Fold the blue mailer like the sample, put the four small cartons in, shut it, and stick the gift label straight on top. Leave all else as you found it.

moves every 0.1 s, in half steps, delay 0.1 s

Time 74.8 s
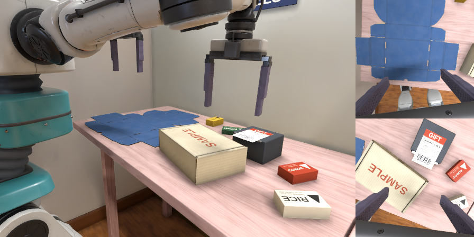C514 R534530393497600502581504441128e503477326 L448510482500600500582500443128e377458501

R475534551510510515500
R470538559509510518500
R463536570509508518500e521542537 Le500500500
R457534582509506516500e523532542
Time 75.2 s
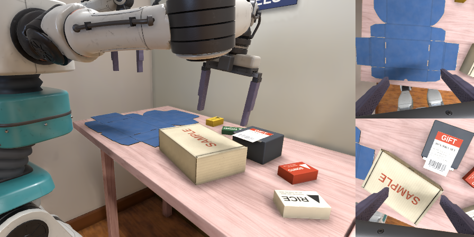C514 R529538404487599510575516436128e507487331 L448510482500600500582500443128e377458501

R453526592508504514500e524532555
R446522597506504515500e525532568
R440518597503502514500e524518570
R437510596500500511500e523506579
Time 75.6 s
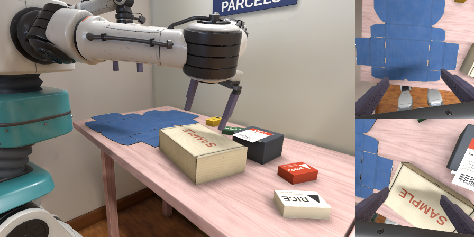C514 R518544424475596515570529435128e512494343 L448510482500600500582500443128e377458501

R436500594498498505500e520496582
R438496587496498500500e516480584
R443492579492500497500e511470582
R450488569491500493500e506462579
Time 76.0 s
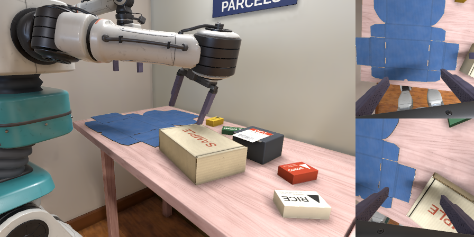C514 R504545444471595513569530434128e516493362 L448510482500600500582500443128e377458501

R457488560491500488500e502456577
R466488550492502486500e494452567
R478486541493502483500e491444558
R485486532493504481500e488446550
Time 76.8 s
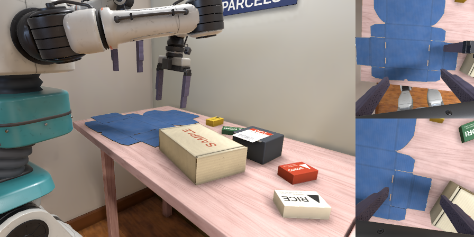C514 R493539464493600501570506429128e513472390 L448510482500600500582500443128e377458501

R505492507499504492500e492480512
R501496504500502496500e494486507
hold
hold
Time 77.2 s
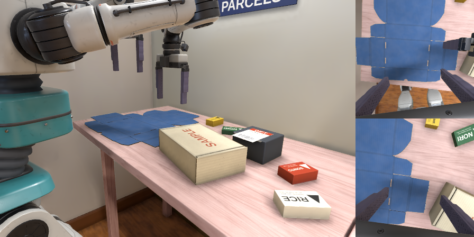C514 R494537466500600500568500427128e511467393 L448510482500600500582500443128e377458501

hold
R517538515500498500460 L489530543500504500460
R534578532500498500460 L478560586500508500460
R539594538498500501460 L474572603498508501460
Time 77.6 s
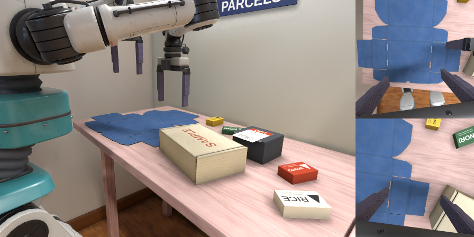C514 R496543468500600500569500427128e511468394 L447515488500600500581500441128e376460503

R537586533499500498460 L475570600500508500460
R525576520501500497460e495532521 L474568597502508499460
R513564510502500499460e497524514 L473568599502508499460
R504538505502500499460 L473568599500510500460
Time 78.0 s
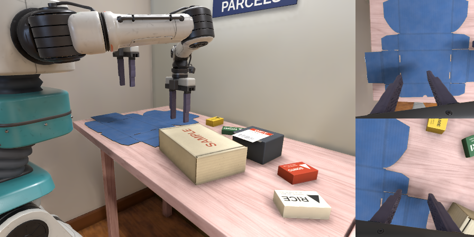C514 R502561474500600499569500427055e510478401 L441530511500600500577500436050e367470510

R501512502502500499460 L475570598500510500460e483532511
R500500500500500500475 L475568598502508499500
R500498500500500500500 L475566598502508499500
L475568598502508499500
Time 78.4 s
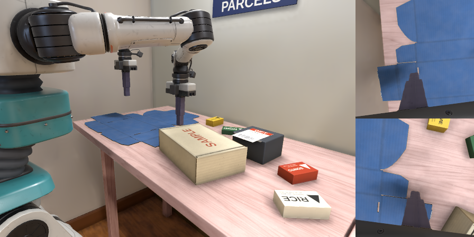C514 R503564474500600500569500427000e510480402 L435546533500600499572499431000e363478513

L478570591502508499500
L485570564503506501500
L493564537
L500538515502502499500
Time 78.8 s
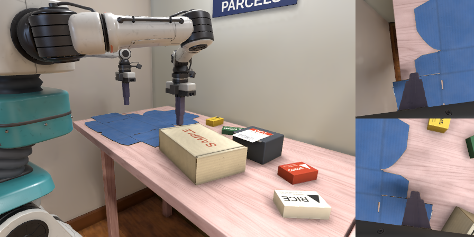C514 R503564474500600500569500427000e510480402 L431561550499600499569500428000e366487512

L501512504
L502500499
hold
hold
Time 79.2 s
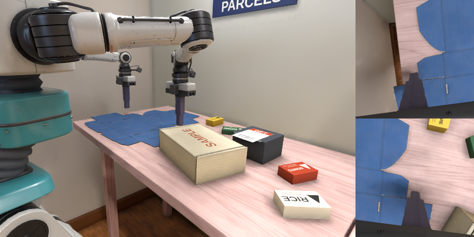C514 R503564474500600500569500427000e510480402 L431564551500600500568500427000e367490512

hold
R497524503 L497522503
R493546505 L493544505
R493542505 L494542502
R498522501 L499522503e501504497
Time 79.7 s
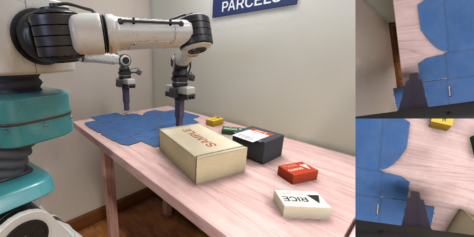C514 R502569475500600500569500427000e510482403 L430569551500600500568500427000e367492511

R500514500 L500514500
R500514500 L500512500
R500510500 L500510500
hold
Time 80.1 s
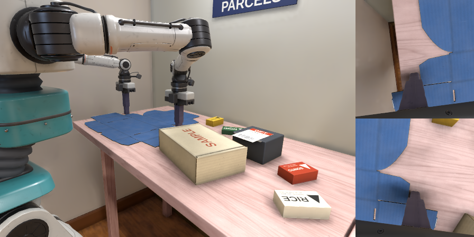C514 R502573475500600500569500427000e509484404 L430573551500600500568500427000e368494511

hold
R496504506 L508502493
R493502509 L514500486
R491502510 L516500487
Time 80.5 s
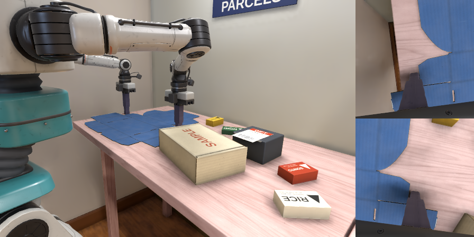C514 R501573475500600500569499427000e509484404 L430573550500600500568500427000e368494511

L509498494
L508488493499500498500
R494502507 L510476492
L513464489
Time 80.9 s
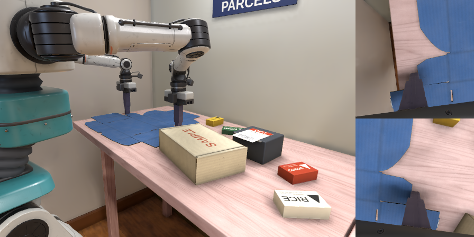C514 R501573476501600499569499427000e509484405 L431572550499600501569501428000e368493511

L516458485
L523454478
L531452470
L541456458493502494500
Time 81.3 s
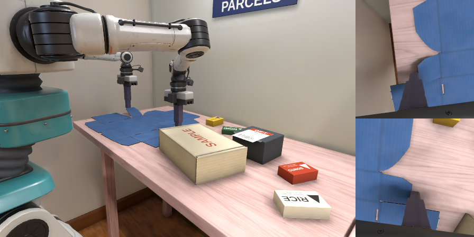C514 R501573476501600499569498427000e509484405 L433562547499600501569501428000e368489511

L548466448489500489500e510484498
L556488441483500483500e507500497
L555502444479500478500e504514500
L552528447476500477500
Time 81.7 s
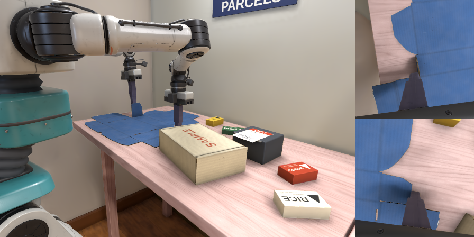C514 R501573476501600499569499427000e509484405 L444556536508599492568488428000e370486510

L546550454477500479500
L531564468483500483500
L517568483489500487500
R496502506 L506550493493500494500
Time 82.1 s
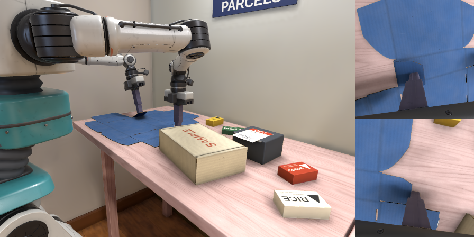C514 R501573476501600499569499427000e509485405 L453567527522595477565468431000e371495510

R494502507 L502526499
L500516500
R492498507 L500516500
R492488507
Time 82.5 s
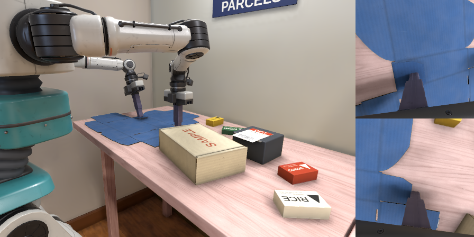C514 R501573476501600499568499427000e509485405 L453571527524594475565466432000e371499509

R491476510
R488464513e498478501
R485456517e496474506
R477452524e492476512
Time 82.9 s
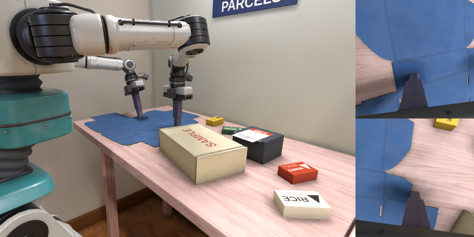C514 R500567477501600499568498427000e508482405 L453571527524594475565466432000e371499509

R468452534e487480520
R458460545507498506500e485486523
R450470554511498511500e487494520
R448488557517500515500e493506514
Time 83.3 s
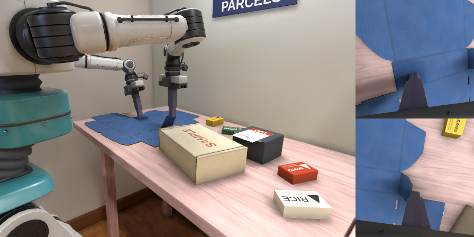C514 R493557484499600502569502428000e506477409 L453571527524594475564466432000e371499509

R446504560521500522500e498520507
R449528555524500523500e503538503
R455550550523500521500e505548496
R470566533517500517500e503550497
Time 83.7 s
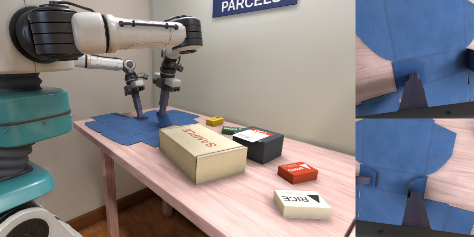C514 R481560496484597517567524430000e505482412 L453571527524594475564465432000e371498509

R486568519511500513500e502548495
R495548509e500530496
R501526502503500503500 L500514500
R501516502
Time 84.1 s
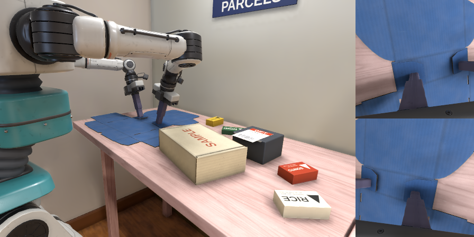C514 R478571500477594525565534432000e505491411 L453571527524594475564466432000e371499509

R503508501497500499500 L499506503
R510474492493500494500 L491472510505500507500
R519434484489500489500 L484434519511500511500
R519408477489500487500 L478408521513500512500
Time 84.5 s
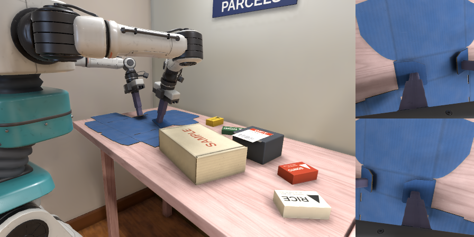C514 R480567499479595522565531431000e505490411 L452567528521595477566469431000e371497509

R514412471487500488500e497438499 L472412516513500512500e490440508
R499452449487500490500e507454484 L449452501511500511500e454458520
R481490426490500491500e519472460 L423490485507500508500
R471510410493500492500e524486452 L409510478507500506500
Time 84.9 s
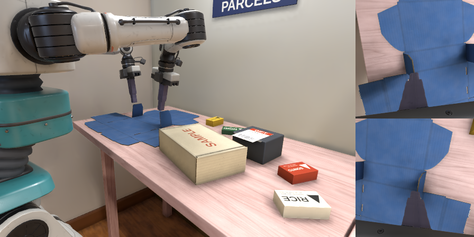C514 R481553489487598514567519429000e506478409 L443553530513598487568481429000e366486512

R468514414493500494500e519488456 L412514475507502506500
R481510447495500498500e510496477 L446510483
Re502500495 L483504494499500503500
R500502500
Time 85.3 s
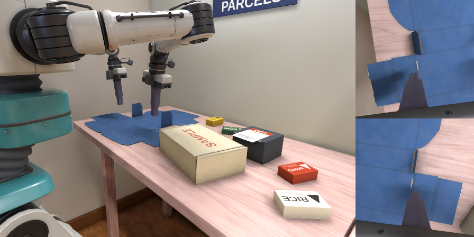C514 R476554475491599510568514428000e510475400 L428554526510599491568486428000e348486516

hold
R498500494 L492502497501500502500
R486506460497500497500 L459508488503500503500
R474514424493500494500 L425514478505500507500
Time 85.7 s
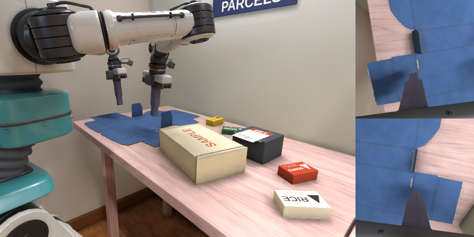C514 R475555473491599510568513428000e510475399 L427555525509599491568487428000e348486516

R466514410493500492500 L407514472507500506500
R468514407493500492500 L405514473507500506500
R468516407491500495500e506492472 L405516473506500509500e422494492
R469518411491500495500 L410518473506500509500
